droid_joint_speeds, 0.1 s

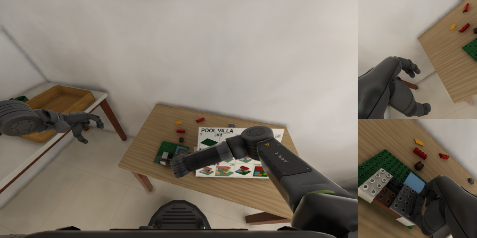R joints 63 13 -114 101 21 -85 121, 365 -7 48, 1 2 -100, 98 -21 1, 0, tips 17 40 103, 20 51 104, 6 45 63, -10 43 57, -22 42 52. L joints 6 107 -18 125 81 -36 26, 370 369 314, 0 0 -100, -97 26 0, 68, tips 15 -5 124, 24 -89 126, 6 -88 125, -10 -40 66, -21 -39 60. Torso joints 374. Base. Head 0 47. Camera 65 1 726, 68 0 -73, 0 -100 0

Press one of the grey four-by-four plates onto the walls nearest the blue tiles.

[0.11, 0.10, 0.09, 0.29, -0.12, -0.19, 0.04, 1.00, 0.000, 0.000, 0.000, 0.000, -0.010, -0.003, 0.000, 0.000, 0.000, 0.000, 0.000, 0.000, 0.000, 0.000, 0.000, 0.07, 0.06, -0.09, 0.05, -0.01, 0.05, 0.04, 0.29, 0.000, 0.000, 0.000, 0.000, 0.000, 0.000, 0.000, 0.000, 0.000, 0.000, 0.000, 0.000, 0.000, 0.000, 0.000, 0.000, 0.000, 0.000, 0.00, 0.00, 0.00]
